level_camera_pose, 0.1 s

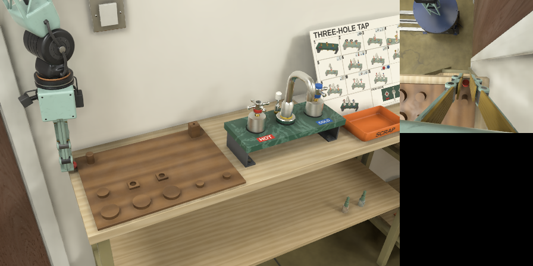R -364 694 858, -6 100 -2, -32 0 95, 22. Camera 720, 0 57 82, 100 -1 0
R409673465494600498468500595022

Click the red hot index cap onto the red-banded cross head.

R409672465494600498468500595011
